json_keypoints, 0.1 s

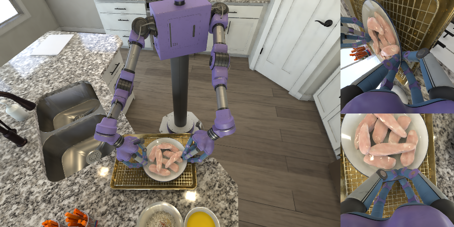R 719 -425 44, 28 44 -85, 48 -83 -27, 6, tips 0 -6 178, 11 3 180, -3 20 178, -24 3 177. L 760 -207 48, 7 -73 -68, -64 49 -59, 11, tips 0 25 178, 6 5 182, -4 -5 182, -22 3 179. Camera 1103 -338 892, -60 12 -79, 27 96 -6
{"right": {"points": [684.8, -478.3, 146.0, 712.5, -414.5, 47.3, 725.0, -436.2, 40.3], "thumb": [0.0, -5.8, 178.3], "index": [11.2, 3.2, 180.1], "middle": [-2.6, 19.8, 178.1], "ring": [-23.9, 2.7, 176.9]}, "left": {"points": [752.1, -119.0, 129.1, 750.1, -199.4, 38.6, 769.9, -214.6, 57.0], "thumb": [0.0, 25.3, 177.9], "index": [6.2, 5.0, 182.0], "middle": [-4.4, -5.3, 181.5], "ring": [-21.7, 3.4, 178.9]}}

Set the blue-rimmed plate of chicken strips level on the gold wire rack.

{"right": {"points": [686.3, -479.2, 149.7, 714.0, -413.2, 52.2, 727.5, -438.7, 43.4], "thumb": [0.0, -8.8, 178.3], "index": [14.2, 3.2, 180.1], "middle": [-2.6, 22.8, 178.1], "ring": [-26.9, 2.7, 176.9]}, "left": {"points": [751.8, -117.0, 133.3, 747.5, -196.1, 41.2, 772.0, -213.4, 62.3], "thumb": [0.0, 28.3, 177.9], "index": [10.2, 5.0, 180.0], "middle": [-4.4, -10.3, 180.5], "ring": [-24.7, 3.4, 178.9]}}
